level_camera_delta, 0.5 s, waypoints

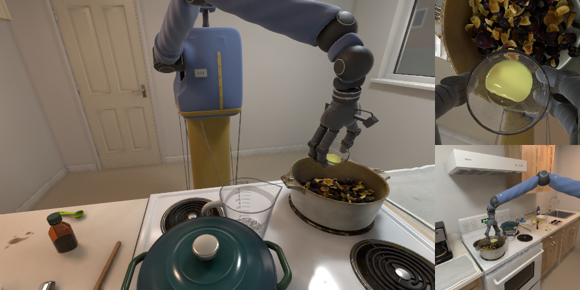R 342 290 555, 11 98 19, -91 17 -37, 72, tips 0 -49 176, 15 45 178, -15 46 178. Camera 464, -1 41 91, 100 4 0

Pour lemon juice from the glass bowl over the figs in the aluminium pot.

R504528496531500501485t500518498i500484498m500483498
